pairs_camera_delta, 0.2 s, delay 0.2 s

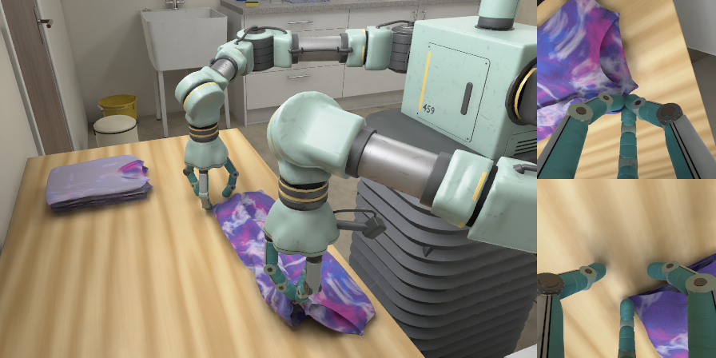R -130 37 946, 1 84 55, 83 30 -47, 52, tips 0 -35 146, 30 18 147, -28 17 146. L 42 154 587, 0 87 49, 36 45 -81, 0, tips 0 6 148, 8 -7 147, -7 0 146. Base. Camera 509, 0 -87 -49

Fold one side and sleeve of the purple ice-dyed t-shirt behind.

R: position x=-3 y=+2 z=+1 rotation rx=+0.2 ry=-0.1 rz=+0.1 grip=+3 thumb thumb_x=+0 thumb_y=+0 thumb_z=+0 index index_x=+0 index_y=+0 index_z=+0 middle middle_x=-6 middle_y=+0 middle_z=+2 | L: position x=+0 y=+0 z=+0 grip=+25 thumb thumb_x=+0 thumb_y=-24 thumb_z=-16 index index_x=-27 index_y=+18 index_z=-22 middle middle_x=+26 middle_y=+11 middle_z=-20
